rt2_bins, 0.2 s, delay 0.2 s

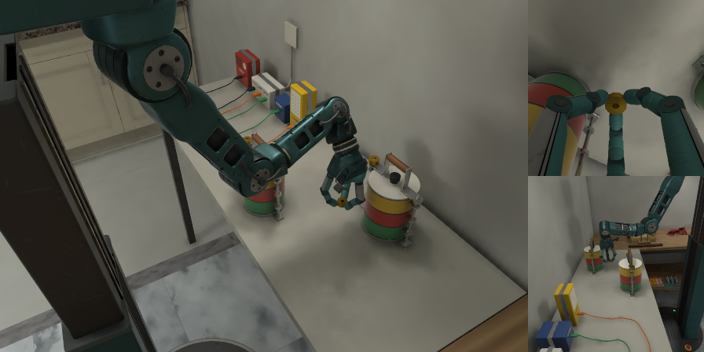R 493 55 94, -3 0 -100, -22 97 1, 23, tips 0 -19 152, 17 10 152, -17 10 152. Base. Camera 8 -565 860, 30 69 -66, 90 -43 -4

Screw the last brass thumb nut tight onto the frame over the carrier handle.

0 136 102 158 128 127 130 242 128 128 128 128 128 128 128 128 128 128 128 128
